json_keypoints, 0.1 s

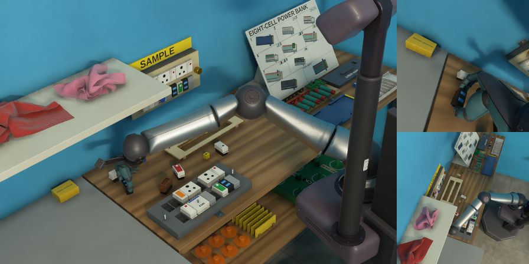R 511 542 34, 0 0 -100, 100 -7 0, 45, tips 15 18 124, 24 77 125, 7 78 125, -10 40 65, -21 39 59. Base. Camera -785 955 1148, 73 -38 -57, -50 -87 -5
{"arm": {"points": [510.6, 542.9, 153.8, 478.1, 544.8, 33.8, 543.0, 540.1, 33.8], "thumb": [15.1, 17.7, 123.9], "index": [23.8, 77.4, 125.1], "middle": [6.7, 78.1, 124.8], "ring": [-9.9, 40.4, 65.3], "little": [-21.4, 38.8, 59.0]}, "base": [0.0, 0.0, 0.000]}

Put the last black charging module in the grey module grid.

{"arm": {"points": [510.3, 542.2, 152.7, 480.0, 544.0, 32.6, 540.9, 539.5, 32.7], "thumb": [15.1, 22.7, 123.9], "index": [23.8, 74.4, 125.1], "middle": [6.7, 76.2, 124.8], "ring": [-9.9, 40.4, 64.3], "little": [-21.4, 38.8, 58.0]}, "base": [0.0, -0.2, 0.000]}
